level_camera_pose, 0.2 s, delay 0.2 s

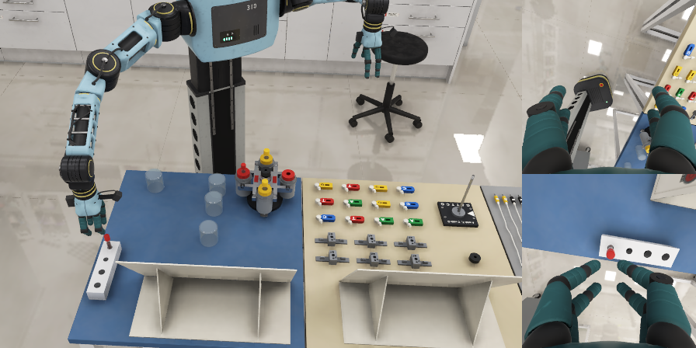R -441 1095 949, 1 100 1, 13 1 -99, 21, tips 19 -19 131, 19 19 131, -19 19 131, -19 -19 131. L 380 920 1550, 0 100 0, 21 0 -98, 112, tips 19 66 131, 19 -66 131, -19 -66 131, -19 66 131. Base. Camera 1226, 1 68 73, 100 -2 0
R390774487501600501513501401021t500500500i500500500m500500500r500500500 L595730638500600500521500402112t500500500i500500500m500500500r500500500 B500500500

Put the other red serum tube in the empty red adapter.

R390776487500600500511500401022i500501501
